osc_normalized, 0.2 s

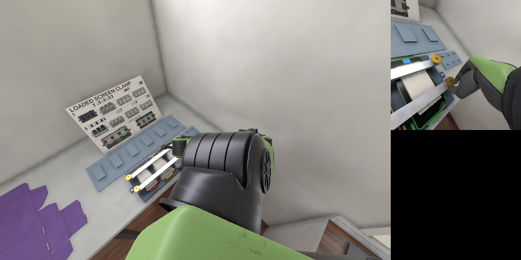R 261 -426 66, -2 1 -100, 9 -100 -1, 3, tips 22 34 123, 16 59 124, 6 45 62, -10 43 56. Base. Head -68 53. Camera 74 -68 769, 23 -56 -79, -93 -37 0

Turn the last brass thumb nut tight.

[0.000, -0.002, 0.000, 0.000, 0.000, 0.000, 1.00, -0.058, -0.007, 0.015, 0.003, -0.012, -0.011, 0.000, 0.000, 0.000, 0.000, 0.000, 0.000, 0.000, 0.000, 0.000, 0.000, 0.000]
